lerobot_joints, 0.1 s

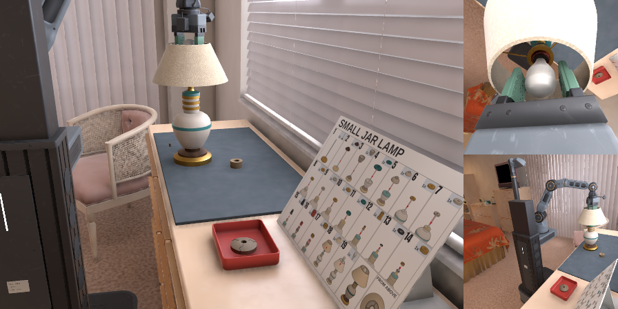R joints 68 21 82 0 77 147, 240 -447 382, 0 0 -100, -58 -82 0, 56. Torso joints 512. Base. Camera -1107 -350 498, 93 -16 -33, -17 -99 0
{"j1.pos": 68.1, "j2.pos": 20.8, "j3.pos": 81.7, "j4.pos": 0.1, "j5.pos": 77.4, "j6.pos": 147.3, "grip.pos": 60, "t1.pos": 512.2, "forward.pos": 0.0, "left.pos": 0.0, "turn_left.pos": 0.0}

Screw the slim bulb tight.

{"j1.pos": 68.1, "j2.pos": 20.7, "j3.pos": 80.8, "j4.pos": 0.1, "j5.pos": 78.5, "j6.pos": 147.3, "grip.pos": 60, "t1.pos": 512.2, "forward.pos": 0.0, "left.pos": 0.0, "turn_left.pos": 0.0}
